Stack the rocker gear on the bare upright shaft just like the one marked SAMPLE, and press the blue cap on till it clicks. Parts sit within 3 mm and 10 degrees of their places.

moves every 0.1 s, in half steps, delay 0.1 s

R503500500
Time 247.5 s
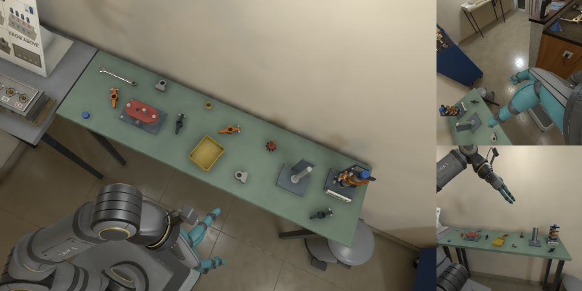C571 R511647254570562536507544410081t513490603i518589604m503590605e421662240

Rm500499500
Ri498500500m500484499
Ri496500500m500463488
Ri496500500m501453468
Ri497500500m502465463
hold
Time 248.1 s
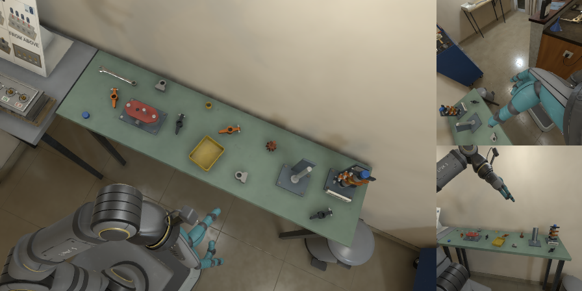C571 R511647254570562536507544410065t513490603i514589604m504545584e421662240

hold
Rm500499494
Rm500500496
Rm500500497 B504502500
B513509500
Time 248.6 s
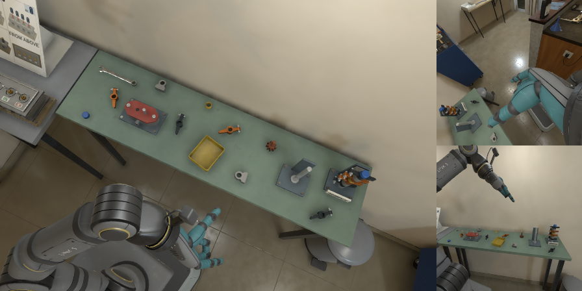C571 R511647254570562536507544410061t513489603i513589604m505537563e421662240

B525518500
B536526500
B545531500
B550535500
B550535500
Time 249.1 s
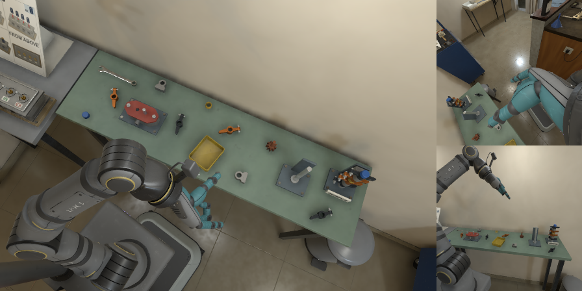C571 R511647274570562536508544410061t513489603i513589604m505536563e422662256

B547533500
B540528500
B531521500
B518513500
hold
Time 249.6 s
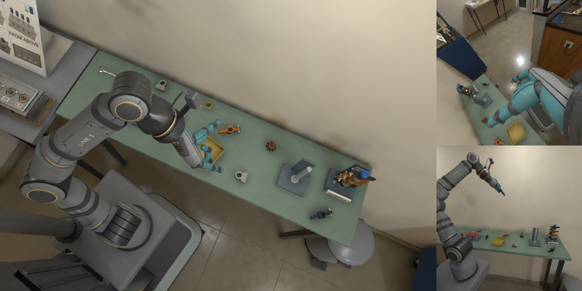C571 R512647300570562536507543410061t513489603i513589604m505536563e422662283

hold
hold
hold
hold
hold
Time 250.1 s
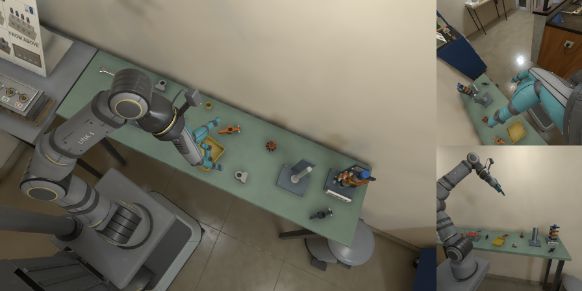C571 R511647300570562536507544410061t513489603i513589604m505536563e422662285

hold
R529520491496498502500t500505501i500496501
R556542484491496506500t500510501i500490501
R583564473485494507500t500512501i500488501
R594572471484492508500t500513500i500487500
R598576469484492506500t500512500i500487500
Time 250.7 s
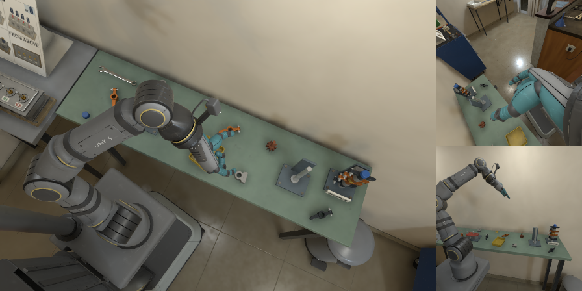C571 R521655296567566534509538408044t513500605i513577605m505536563e424661285

R599580468484492506500t500512500i500489500
R599580468484492506500t500511500i500490500m500500499
R599582468484490506500t500501500i500499500
R598582467482490504500t500500499i500497500
R596584465482490504500t501514497i501484496m500500499
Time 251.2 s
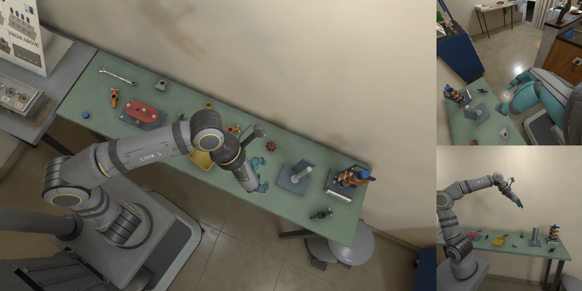C571 R542673289561573529513527405025t513513605i513564605m505536562e435657282

R595584467483490503500t500501500i499500500m500500501
R595584467485488504500m500500501
R593586466486488502500
R590588464486486502500i500504500
R588590462486486502500t500499500
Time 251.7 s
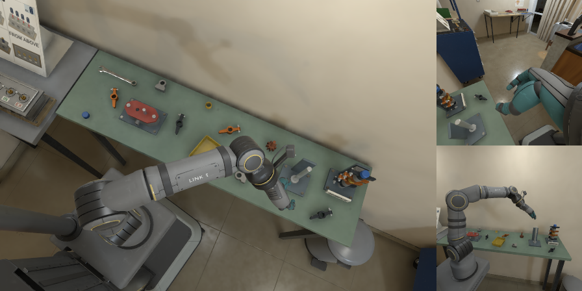C571 R563692281556579525520516403023t513514604i512564605m505536563e453654270

R586592463484484501500e595530433
R586596463486482500500
R584596462487480501500
R581596462489482502500
R580598464489482502500
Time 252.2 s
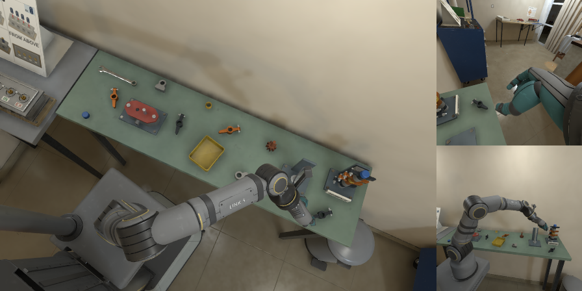C571 R581713273551582524533506406024t513514604i513565605m505536563e474661255

R574604469490484500500e572556475
R566608476490486500500e568560480
R552616486e563560488
R540618496e557556496
R528610503500498497500
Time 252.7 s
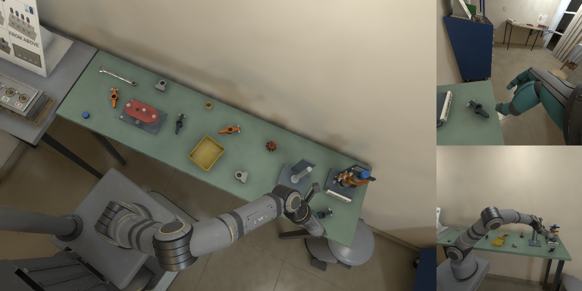C571 R596737267548585523542501409024t513514604i513565605m505536563e490673250

R520590507
R511556505
R505524503500500500500
hold
hold
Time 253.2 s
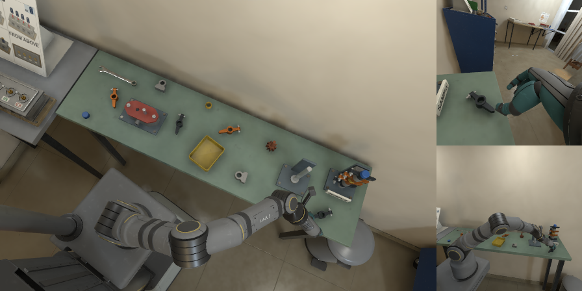C571 R599752268548584523543500410024t513514604i513565605m505536563e497681251

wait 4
R502498501
hold
hold
hold
R513508509
R527520517
R545538530
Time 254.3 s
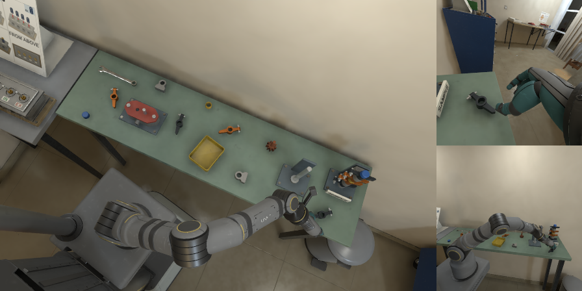C571 R601752268548584523543500410024t513514604i513565605m505536563e498682251

R554550534
R551558532
R540556524t500503500i500498500
R524546515t500505500i500496500
R513534509t500505500i500496500
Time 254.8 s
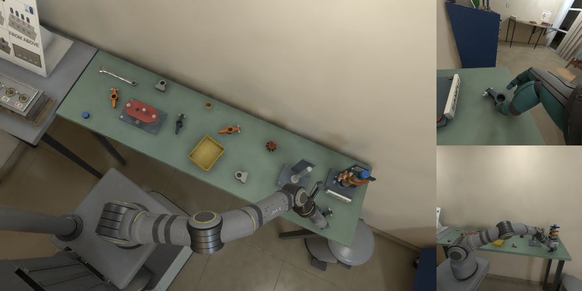C571 R611763274548585523543501410022t513515604i513564605m505536563e507695258

R505518503t500504500i500496500
R502508501t500504500i500496500
Ri500496500
Rt500504500i500496500
Rt500499500i500496500
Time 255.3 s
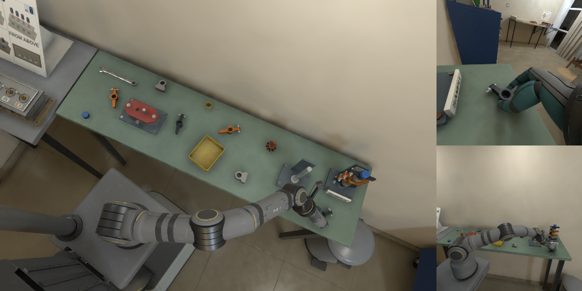C571 R612767275548585523543500410014t513521605i513558605m505536563e508699260

Rt500503499i500497499
Rt500508498i501493498m500500498
Rt501514497i502488497m500500497
Rt501514497i502488497
Rt501514496i502487496m500500497
Rt501515496i501486496m500500497
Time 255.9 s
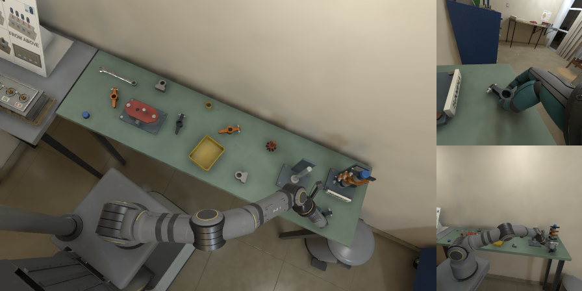C571 R612767275548585523543500410011t513523604i513556605m505536560e508699260

Ri501485496
Rm500500497
hold
Ri503485495m500500497
hold
hold
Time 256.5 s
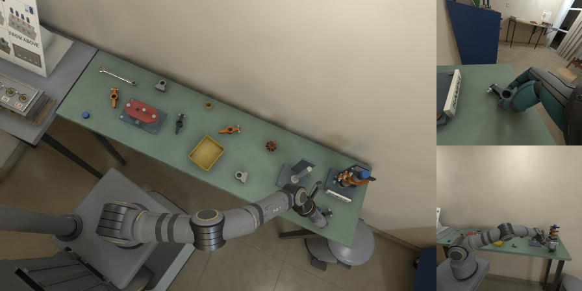C571 R612767275548584523543500410011t513523604i513556605m505537555e508699260

R500492500500498500500t502516495m500501499e497498493
R500484500500492500500e497492488
R500482497500484500500e492486477
R500486497500474500500e489484470
R498492496500466500500e488484465
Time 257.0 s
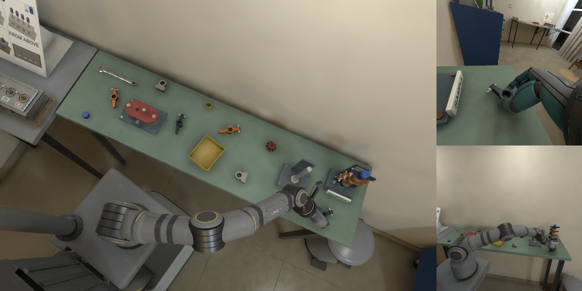C571 R612765275547584525547500412011t513523604i514556605m505537553e508698258

R499494494500462500500e488488462
R499496494500460500500
R499500494500458500500
R499500494500458500500
R499500494500458500500
